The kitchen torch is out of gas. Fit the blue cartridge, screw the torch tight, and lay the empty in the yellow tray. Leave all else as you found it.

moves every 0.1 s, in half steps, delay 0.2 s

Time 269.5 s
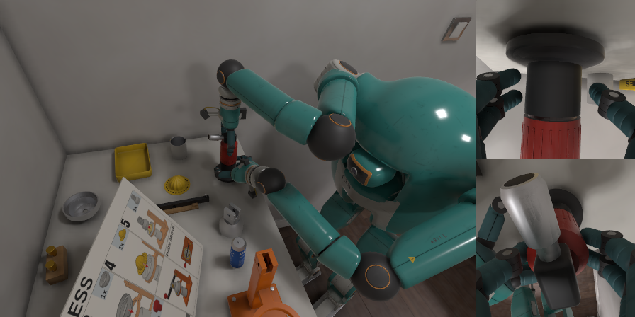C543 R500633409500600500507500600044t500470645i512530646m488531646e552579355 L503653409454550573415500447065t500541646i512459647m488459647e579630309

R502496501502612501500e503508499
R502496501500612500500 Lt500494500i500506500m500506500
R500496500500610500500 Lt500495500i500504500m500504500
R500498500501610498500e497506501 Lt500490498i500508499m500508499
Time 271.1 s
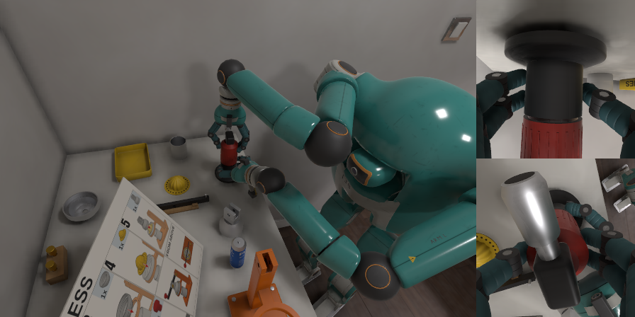C543 R501633409500600500598500518044t500470645i512530646m488531646e552583355 L503652409454550573415500447046t500531645i512467646m488468646e579630309

R502496501499388502500
R502496501499388502500e502486501 Li500516497
R500496500500388500500 Lt500482495
R500496500500388500500
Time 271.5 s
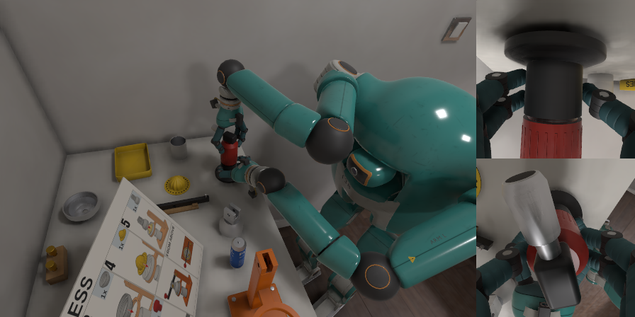C543 R501633409500600500555501584044t500470645i512530646m488531646e552580355 L503652409454550573415500447046t500531645i512467647m488468647e579630309

R499494502499390502500e502484501
R501496503499390502500 Lt500483496m500515497
R501496503500388500500
R500496500502388501500e504486501
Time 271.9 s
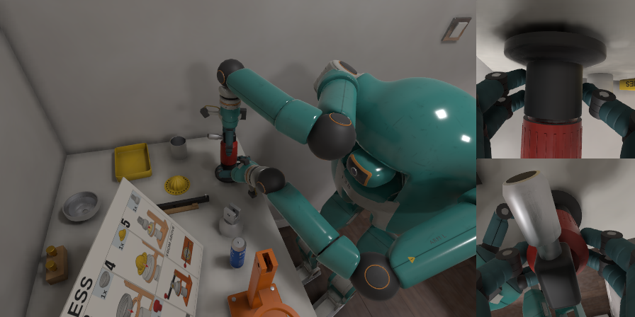C543 R501633409500600499476501597044t500470645i512530646m488531646e552577356 L503652409454550573415500447046t500531645i512467647m488468647e579630309

R500496500501390503500
R500496500499388502500 Lt500483496i500514497m500513497
R499496502500388500500 L503500499
R499496502499388502500e501482503 Lt500484496
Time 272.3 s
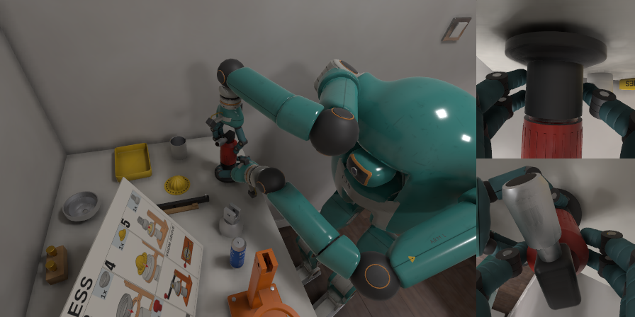C543 R501633409500600499413501549044t500470645i512530646m488531646e553575356 L503652409454550573415500447046t500531645i512467647m488468647e579630310

R500496500499388502500 Li500513497m500512497
R500496500499388502500
R500496500499388502500e506482500
R500496500499388502500t500530490
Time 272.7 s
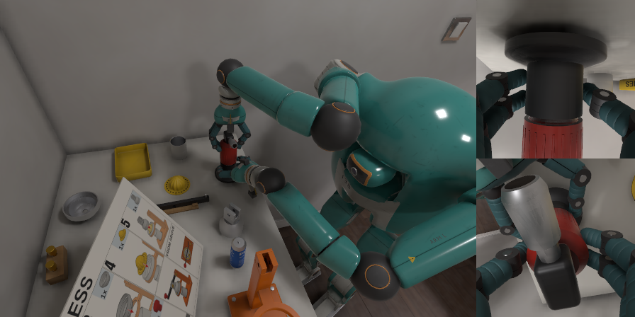C543 R501632409501600500405500470044t500470645i512530646m488531646e553572356 L503652409454550573415500447046t500531645i512467646m488468647e579630309

R500496500499388502500
R500496500500388500500
R500496500500390500500e503480503
R500496500499390502500 Lt500489498i500509499m500508499
